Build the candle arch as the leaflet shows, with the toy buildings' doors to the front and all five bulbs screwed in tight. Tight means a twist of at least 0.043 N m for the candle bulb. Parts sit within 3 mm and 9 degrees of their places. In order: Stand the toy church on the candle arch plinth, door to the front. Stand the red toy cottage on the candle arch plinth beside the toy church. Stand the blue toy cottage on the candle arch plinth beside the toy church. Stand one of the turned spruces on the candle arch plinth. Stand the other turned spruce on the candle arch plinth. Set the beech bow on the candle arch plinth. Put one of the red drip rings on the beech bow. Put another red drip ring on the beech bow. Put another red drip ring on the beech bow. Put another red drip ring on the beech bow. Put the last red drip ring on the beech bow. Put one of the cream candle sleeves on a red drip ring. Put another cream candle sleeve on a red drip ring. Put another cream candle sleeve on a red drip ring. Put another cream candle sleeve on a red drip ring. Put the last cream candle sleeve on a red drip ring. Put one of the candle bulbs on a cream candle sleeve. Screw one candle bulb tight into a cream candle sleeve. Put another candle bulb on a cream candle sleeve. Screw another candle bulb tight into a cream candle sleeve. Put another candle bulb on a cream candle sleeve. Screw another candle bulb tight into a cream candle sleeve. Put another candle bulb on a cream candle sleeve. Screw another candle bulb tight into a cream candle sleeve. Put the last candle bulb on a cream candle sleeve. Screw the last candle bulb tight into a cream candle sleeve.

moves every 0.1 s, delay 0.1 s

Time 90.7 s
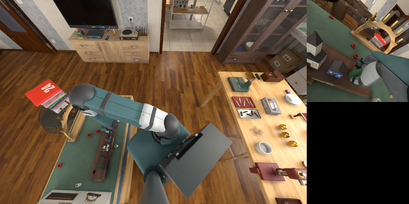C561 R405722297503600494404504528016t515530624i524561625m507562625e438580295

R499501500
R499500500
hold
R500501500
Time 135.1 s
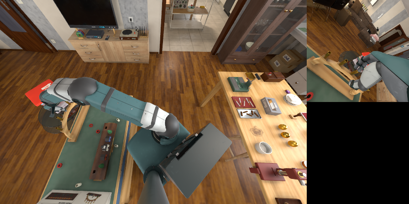C561 R335665322501599513400500508038t515520624i524573625m507573625e441575297

R483500505503496500500
R489501504503497500500
R495501502
hold
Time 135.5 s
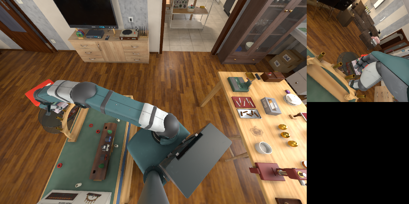C561 R329665324501598517400501502038t515520624i524573625m507573625e438582297

R500500500500500501500
hold
hold
hold
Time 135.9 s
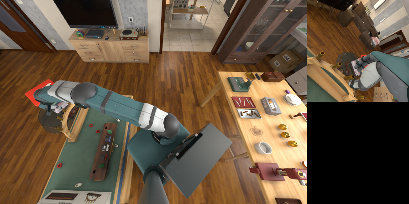C561 R329665324500598518400500502038t515520624i524573625m507573625e438582297

hold
R496503508500501500500t500505500i500495500m500495500
R492508515500502500500
R492515514i500495500m500495500
R495519508500501500500t500503500i499499500m500499500
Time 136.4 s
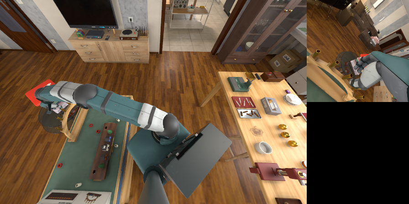C561 R327667328501598518400500504030t515525624i524569625m507569625e437586299

R499526503t500499500
R500533501t500503499i500498499m500498499
R500535501t500501500i500499500m500499500
R500532500
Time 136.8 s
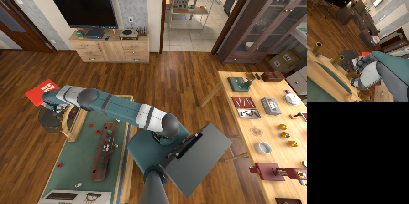C561 R326678329501598518400500504026t515526624i524567625m507567625e434594300

R501524500
R500517500t500499500
R500509500
hold
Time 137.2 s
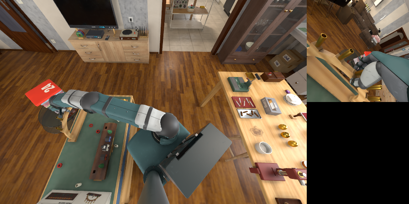C561 R326688330501598518400500504026t515526624i523567625m507568625e433601301

hold
R500499500
Rt500504500i500495500m500495500
R500500501
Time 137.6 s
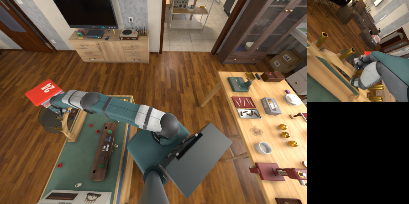C561 R326688329501598518400500504026t515526624i523567625m507567625e433602301

R501500501t500504500i500495500m500495500
Rt500504500i500495500m500495500
Ri500495500m500495500
Rt500504500i500495500m500495500
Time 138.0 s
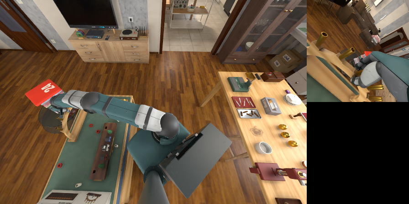C561 R326688330501598518400500504015t515531624i524561626m507561625e433602301

Rt500502499i500499499m500499499
Rt501508498i500497499m499497498
Rt501513496i499495498m499495497
Rt501514496i499494498m499494497
Rt501514496i499493498m500493498
hold
Rm500493497
hold
